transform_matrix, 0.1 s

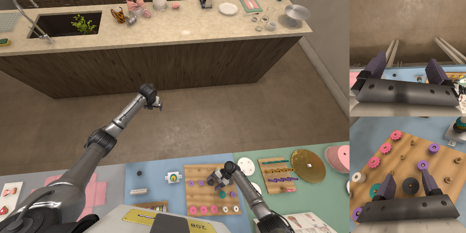R 132 -260 75, -64 53 -55, 64 77 0, 62. L 543 202 273, 0 0 -100, 0 -100 0, 94. Base. Camera 215 8 1002, 36 5 -93, 15 -99 0
right matrix: -0.426 0.638 -0.641 0.132 0.350 0.770 0.534 -0.260 0.835 0.003 -0.551 0.075; gripper: 0.062
left matrix: 1.000 0.000 0.000 0.543 0.000 -1.000 0.000 0.202 0.000 0.000 -1.000 0.273; gripper: 0.094
base: 0.000 0.000 0.000

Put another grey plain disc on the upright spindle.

right matrix: -0.426 0.638 -0.641 0.132 0.350 0.770 0.534 -0.260 0.834 0.003 -0.551 0.068
